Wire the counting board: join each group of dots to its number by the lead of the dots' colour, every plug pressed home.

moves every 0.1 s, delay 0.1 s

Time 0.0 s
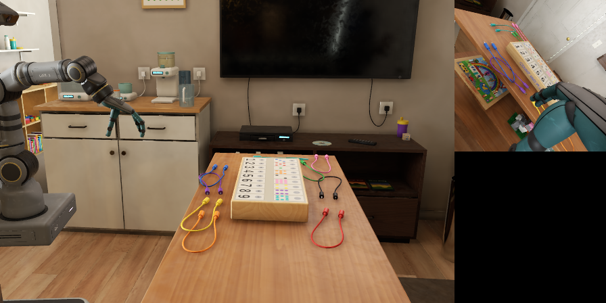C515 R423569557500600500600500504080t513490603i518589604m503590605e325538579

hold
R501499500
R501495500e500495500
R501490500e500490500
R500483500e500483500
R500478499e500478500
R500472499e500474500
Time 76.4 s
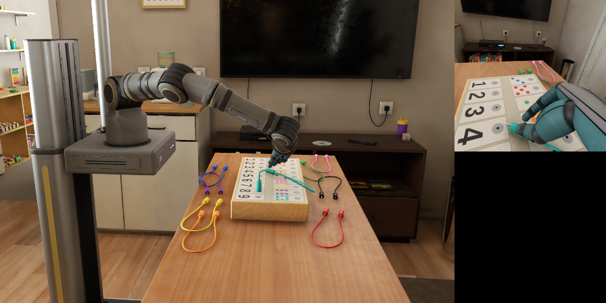C515 R534594561457579544572500570007t513525604i513554605m505537563e466530535

R503489497
hold
R501496499
hold
hold
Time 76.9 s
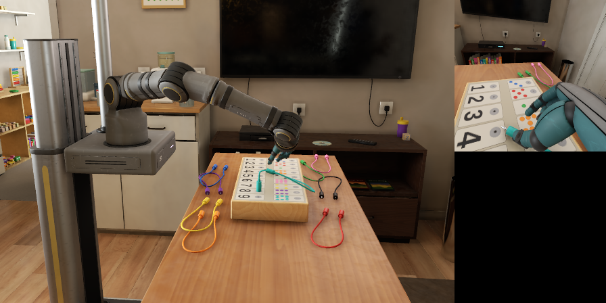C515 R535592560457579544572500570015t513520604i513559605m505537563e467530536

hold
R500500499500502500500
R499501498500504500500
R498502498500505500500
R498502498500505500500
hold
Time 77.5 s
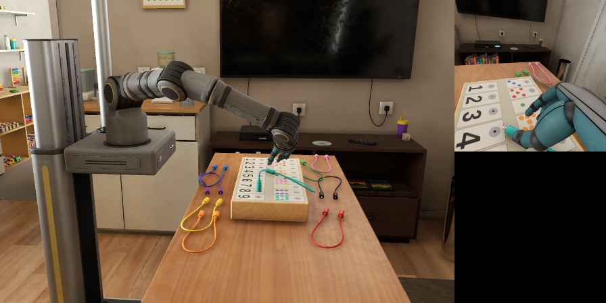C515 R535592560459579546574500567015t513520604i513559605m505537563e466529535

hold
hold
hold
R499506501
R498512503
R497517504
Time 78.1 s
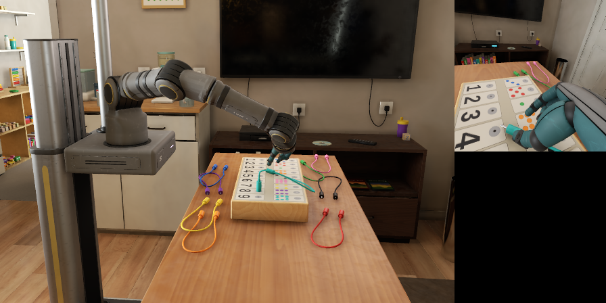C515 R535594560460579547576500565015t513520604i513559605m505537563e465529534

R497518503
R497515502
R498512502
hold
hold
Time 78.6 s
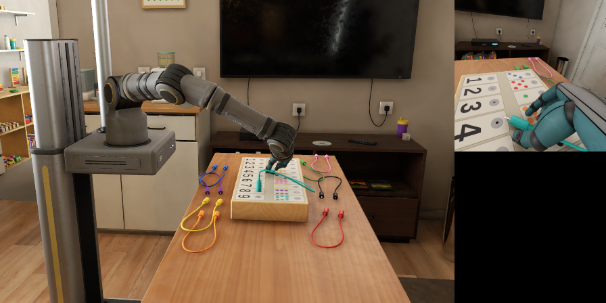C515 R534599561460579547576500565015t513520604i513559605m505537563e465531534

R500501500
hold
R500500500
hold
Rt500505500i500495500
hold
Rt500505500i500495500
Rt500504500i500494500
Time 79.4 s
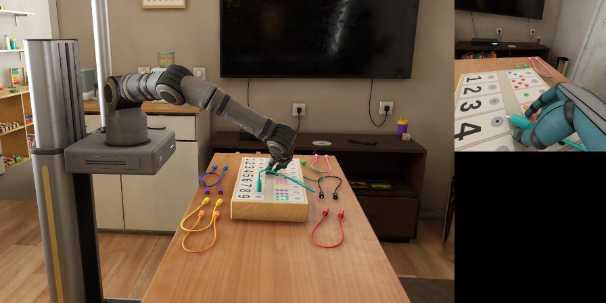C515 R534600561460579547576500565010t513523604i513555605m505537563e465531534

Rt500504500i500495500
Rt500504500i501494500
Rt500504500i501494500
Rt500503499i501496499
Rt501510497i502489496m500500498
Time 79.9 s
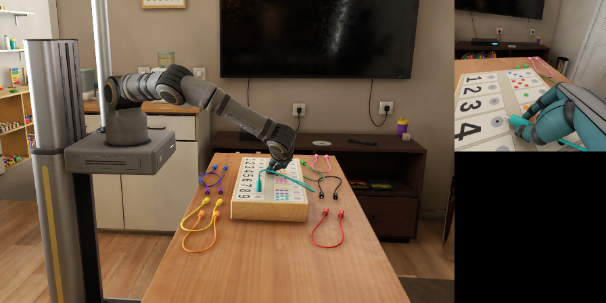C515 R534600561460579547576500565003t513527605i513550606m505537563e465531534

Rt502517493i503483492m500500497
Rt502519493i503482492
Rt502520493i503482492m500500497
R500498500t502519493
R500496500m500500497
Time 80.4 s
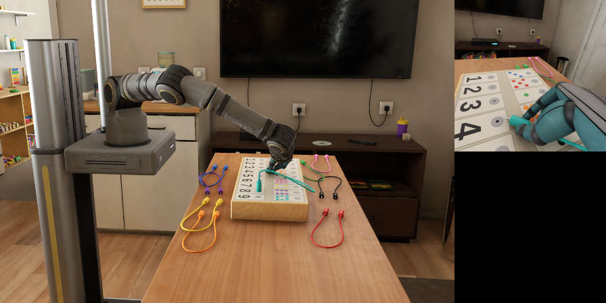C515 R534600561460579547576500565001t513528604i513548605m505537560e465531534

R500492500
R500487500
R500486500m500500498
R500489500
hold
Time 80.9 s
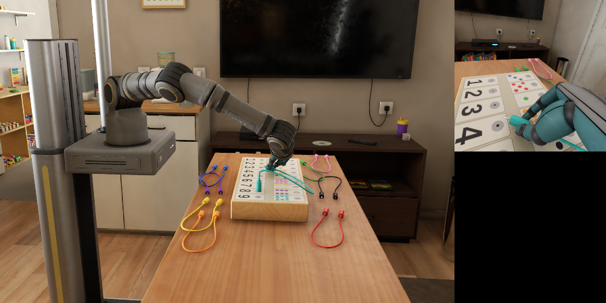C515 R534597561460579547576500565001t513528604i513548605m505537557e464529534

Rm500500498
hold
hold
R501486495500500499500t502518493m500501498
R502473490498500498500i503483493
R502466485493500494500
